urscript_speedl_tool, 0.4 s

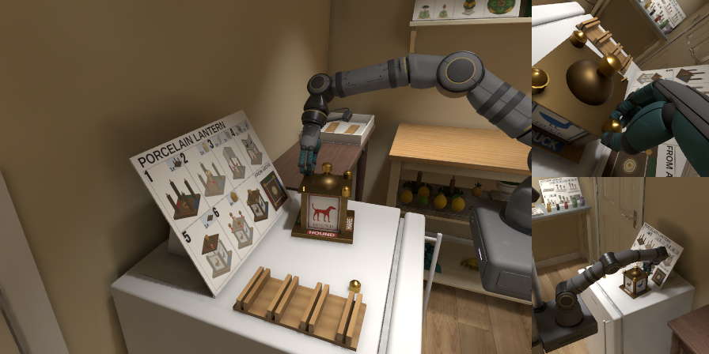R 105 326 793, 0 100 0, -46 0 -89, 17, tips 13 24 105, 18 53 105, 3 53 105. Base. Camera 459, -1 40 92, 100 3 0

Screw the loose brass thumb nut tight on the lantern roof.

speedl(in_tool([0.000, 0.000, 0.000, 0.02, -0.01, 1.69]), a=5)
rq_move(255)
set_thumb([0.005, 0.049, -0.025])
set_index([-0.001, -0.035, -0.015])
set_middle([0.001, -0.021, -0.009])
set_base([0.000, 0.000, 0.000])
